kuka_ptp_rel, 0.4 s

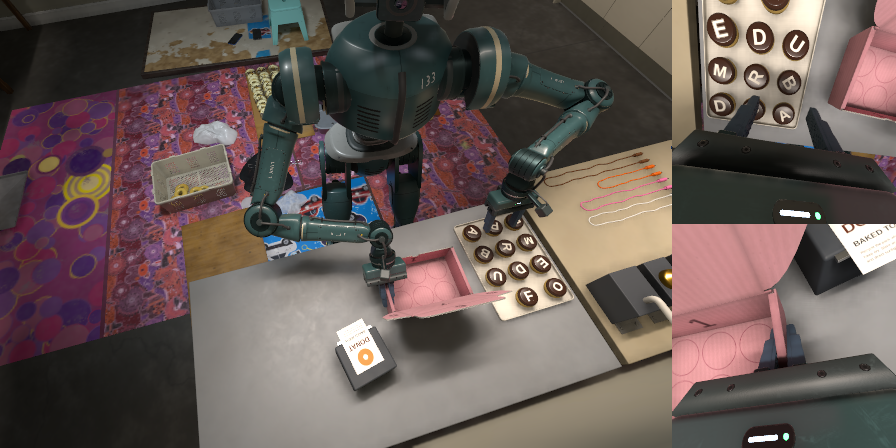R joints 46 26 -86 105 7 -76 82, 464 -48 39, 66 5 -75, 8 -100 1, 9. L joints 24 73 -40 139 57 -87 62, 329 285 151, 23 3 -97, 8 -100 -1, 66. Torso joints 420. Base. Camera 688 -209 946, -48 5 -88, 14 99 -2

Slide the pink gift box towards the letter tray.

R: PTP_REL {A1 2.75, A2 -5.03, A3 1.65, A4 -11.80, A5 4.03, A6 6.48, A7 -3.94}
R: GRIP(1.2)
L: PTP_REL {A1 0.01, A2 -0.23, A3 0.01, A4 -0.79, A5 0.34, A6 0.14, A7 -0.11}
SET_torso({t1 1.4})
